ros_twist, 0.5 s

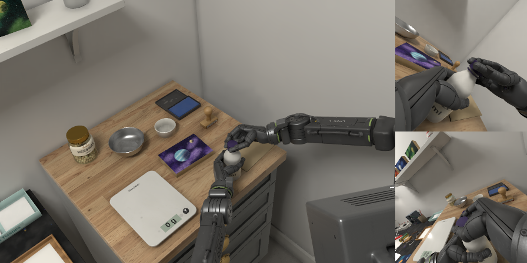R 569 -287 133, 12 95 -30, 99 -12 2, 3, tips 17 28 103, 14 49 104, 5 38 49, -9 35 47, -18 35 43. L 564 -318 72, -3 -100 -9, -100 3 -1, 25, tips 11 -24 104, 21 -65 107, 2 -58 108, -11 -63 102, -24 -75 92. Camera 54 231 923, 56 -44 -70, -68 -73 -8

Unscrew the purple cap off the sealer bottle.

right_twist: {linear: {x: -0.007, y: -0.001, z: 0.001}, angular: {x: 0.00, y: 0.00, z: 0.78}}
right_gripper: {position: 0.000}
right_thumb: {thumb_x: 0.000, thumb_y: 0.000, thumb_z: 0.000}
right_index: {index_x: 0.000, index_y: 0.000, index_z: 0.000}
right_middle: {middle_x: 0.000, middle_y: 0.000, middle_z: 0.000}
right_ring: {ring_x: 0.000, ring_y: 0.000, ring_z: 0.000}
right_little: {little_x: 0.000, little_y: 0.000, little_z: 0.000}
left_twist: {linear: {x: 0.000, y: -0.001, z: 0.000}, angular: {x: 0.00, y: 0.00, z: 0.00}}
left_gripper: {position: 0.010}
left_thumb: {thumb_x: 0.000, thumb_y: 0.000, thumb_z: 0.000}
left_index: {index_x: 0.000, index_y: 0.000, index_z: 0.000}
left_middle: {middle_x: 0.000, middle_y: 0.000, middle_z: 0.000}
left_ring: {ring_x: 0.000, ring_y: 0.000, ring_z: 0.000}
left_little: {little_x: 0.000, little_y: 0.000, little_z: 0.000}
